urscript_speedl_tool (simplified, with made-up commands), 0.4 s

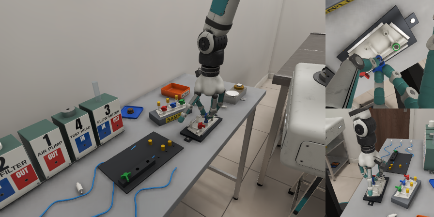R 144 383 641, 0 100 0, 76 0 -66, 9, tips 0 -15 146, 113 -37 129, 8 8 148, -8 9 148, -113 -37 129. Camera 452, -2 49 87, 100 5 0

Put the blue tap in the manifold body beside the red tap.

speedl(in_tool([0.000, 0.001, 0.026, 0.00, 0.00, 0.00]), a=5)
rq_move(255)
set_thumb([0.000, 0.000, 0.000])
set_index([0.000, 0.000, 0.000])
set_middle([0.000, 0.000, 0.000])
set_ring([0.000, 0.000, 0.000])
set_little([0.000, 0.000, 0.000])
